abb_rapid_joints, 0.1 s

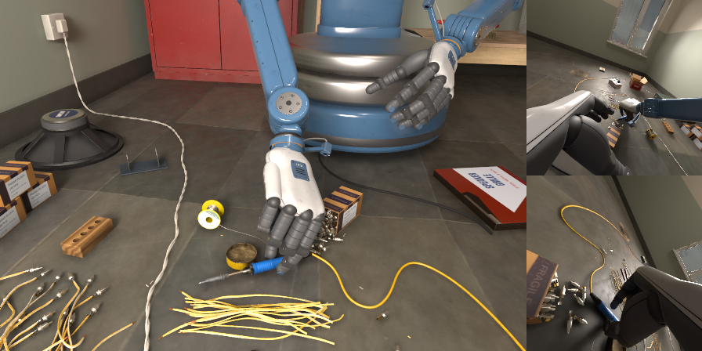R joints 35 7 -67 28 153 15 -124, 810 -161 24, 27 -31 -91, 85 52 8, 14, tips 21 42 177, 22 91 178, 9 62 100, -14 57 90, -30 56 81. L joints -17 26 -30 104 18 -14 61, 486 31 242, 16 -80 -57, -98 -20 0, 136, tips 21 15 175, 30 -148 177, 6 -149 178, -18 -150 173, -40 -147 146. Torso joints 23. Camera 1356 -100 480, -87 -14 -46, -17 99 1
T_ROB_R: MoveAbsJ [35.3,7.0,-67.2,28.4,152.8,15.4,-123.8], vmax, fine, tool0;
T_ROB_R: g_MoveTo 13.6;
T_ROB_R: Set_thumb [21.2,41.6,176.6];
T_ROB_R: Set_index [21.9,90.8,177.8];
T_ROB_R: Set_middle [9.5,62.2,100.0];
T_ROB_R: Set_ring [-13.6,57.0,89.6];
T_ROB_R: Set_little [-30.3,55.9,80.7];
T_ROB_L: MoveAbsJ [-16.7,25.7,-30.4,104.3,18.1,-13.8,61.2], vmax, fine, tool0;
T_ROB_L: g_MoveTo 136.3;
T_ROB_L: Set_thumb [21.3,15.4,175.3];
T_ROB_L: Set_index [29.9,-148.4,177.0];
T_ROB_L: Set_middle [5.6,-149.0,177.9];
T_ROB_L: Set_ring [-17.8,-149.8,172.7];
T_ROB_L: Set_little [-39.8,-147.0,145.9];
Set_torso [22.8];

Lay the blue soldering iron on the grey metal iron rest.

T_ROB_R: MoveAbsJ [35.3,6.7,-66.9,27.8,152.1,15.1,-123.3], vmax, fine, tool0;
T_ROB_R: g_MoveTo 14.6;
T_ROB_R: Set_thumb [21.9,39.8,176.8];
T_ROB_R: Set_index [21.1,90.7,178.1];
T_ROB_R: Set_middle [8.4,62.2,102.9];
T_ROB_R: Set_ring [-13.6,57.0,92.5];
T_ROB_R: Set_little [-30.3,55.8,83.3];
